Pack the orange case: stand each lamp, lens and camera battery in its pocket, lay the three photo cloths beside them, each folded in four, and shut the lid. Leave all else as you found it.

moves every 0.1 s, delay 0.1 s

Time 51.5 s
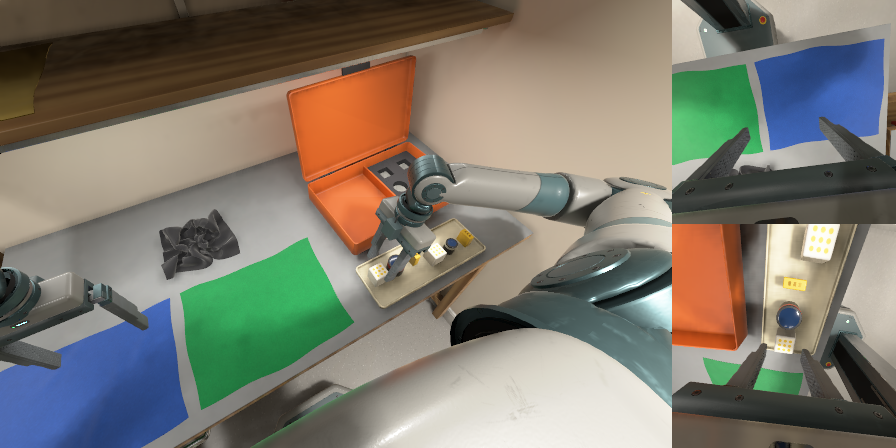C553 R525650333478597489547501412063e624590326 L393630287500600500411500455128e336566223 E472552

hold
R500501499
R500503499500500500497
R500506499
R501509499
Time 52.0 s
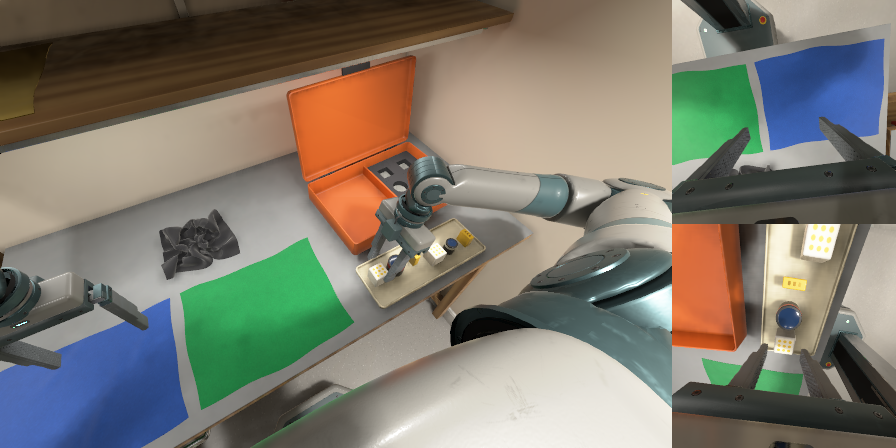C553 R525651333478597489547500412060e624590326 L393630287500600500411500455128e336566223 E472552

R501512499
R500514499500500500496
R500514499
R500513499
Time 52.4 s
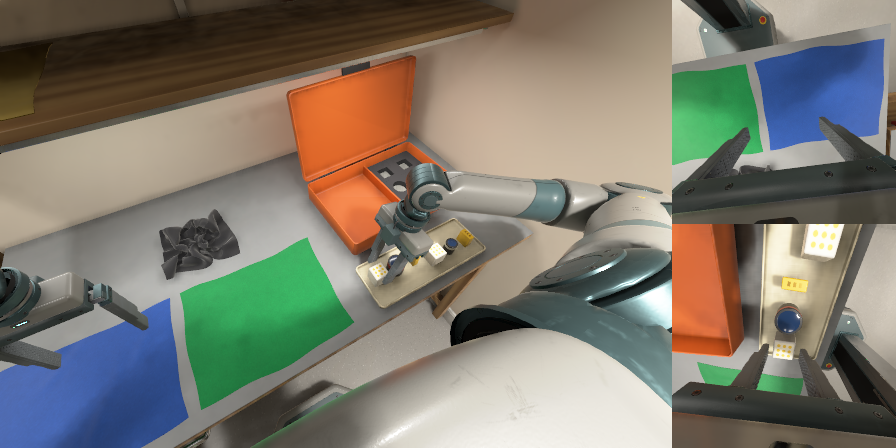C553 R525655333478597488547500412056e624591325 L393630287500600500411500455128e336566223 E472552

R500510500
R500506500
R501503499
R501501499
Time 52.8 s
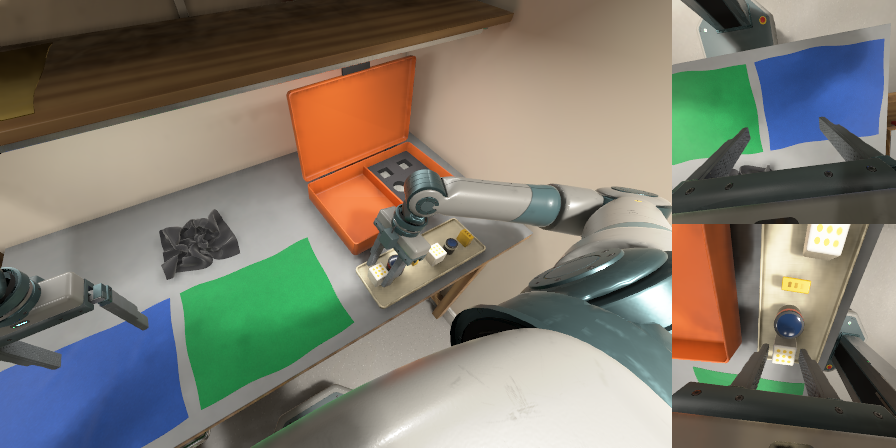C553 R525659333478597488547500412056e623593324 L393630287500600500411500455128e336566223 E472552

hold
hold
R500499499500500500496
hold
R500499499500500500496
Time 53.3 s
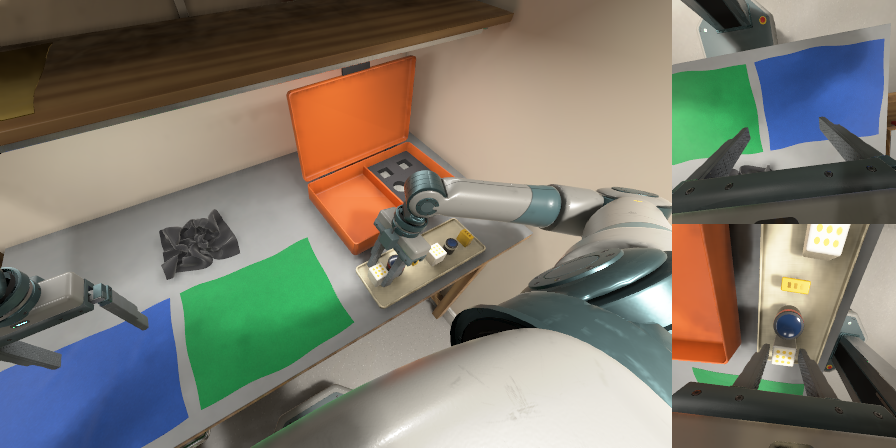C553 R525659333478597488547500412052e624593324 L393630287500600500411500455128e336566223 E472552

hold
R500499499500500500496
hold
R500499499500500500496
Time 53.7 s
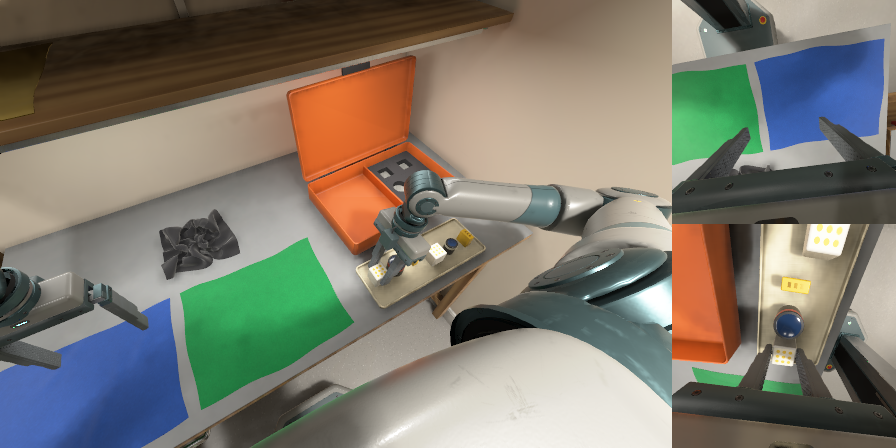C553 R525659333478597488547500412044e623593324 L393630287500600500411500455128e336566223 E472552

hold
R501499499500500500496
hold
R501499499500500500496
hold
R500499500500500500505
hold
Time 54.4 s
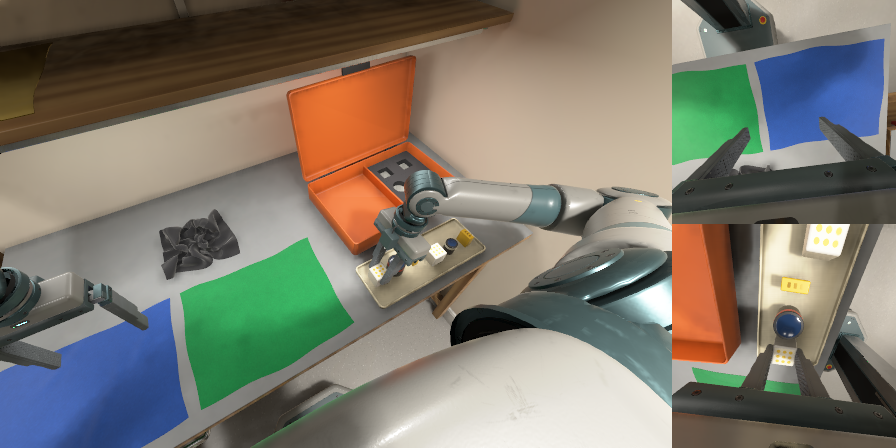C553 R525659333478597488547500412039e623593324 L393630287500600500411500455128e336566223 E472552

hold
hold
R500496499
R500492499
R500484499
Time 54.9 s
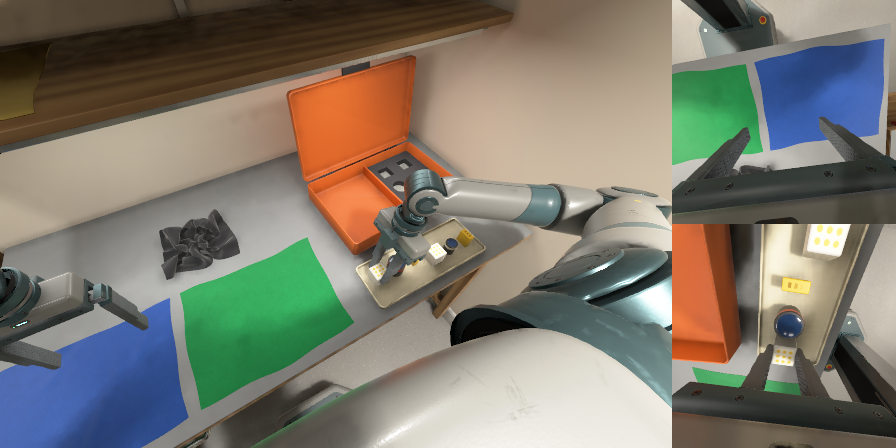C553 R525658333478597488547500412039e623593324 L393630287500600500411500455128e336566223 E472552

R500477499
R499470501
R499467504
R498468510500502501500
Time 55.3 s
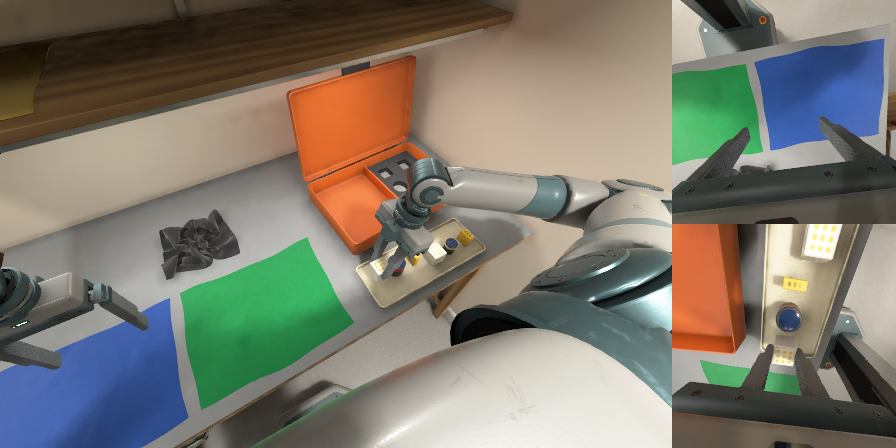C553 R525651334478597488547500412039e624590325 L393630287500600500411500455128e336566223 E472552

R499473516500505500500
R502480524500511500500
R506487530500515500500
R509493533500519500500
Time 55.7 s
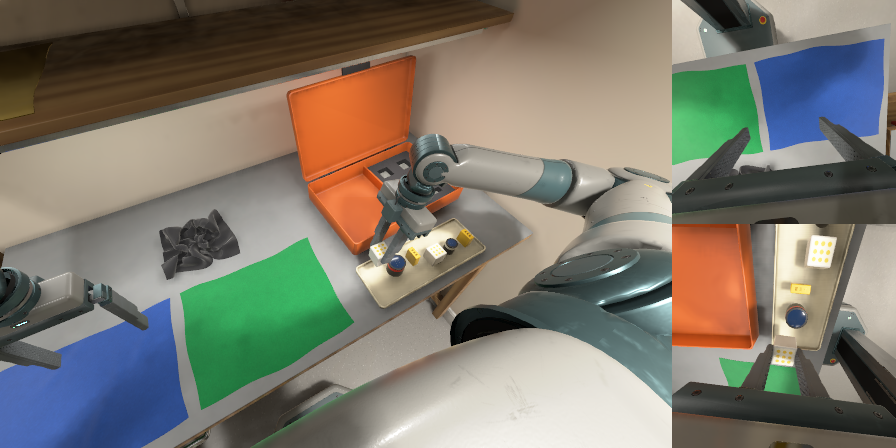C553 R525642340477597490539500408039e623587328 L393630287500600500411500455128e336566223 E472552

R511496536501522500500
R512498537501523500500
R513499538501523500500
R513499538500523501500
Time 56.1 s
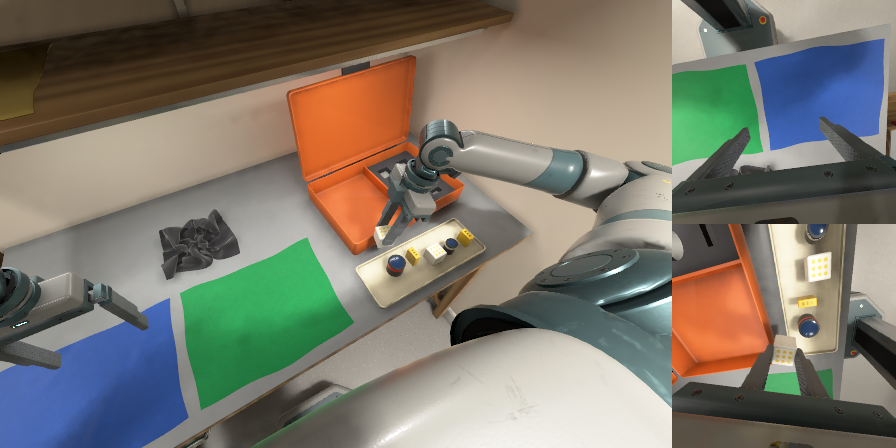C553 R529641353475597496515500401039e626583327 L393630287500600500411500455128e336566223 E472552

R513499538500523500500
R513499538501523500500
R513498538501523500500
R513498538501523500500
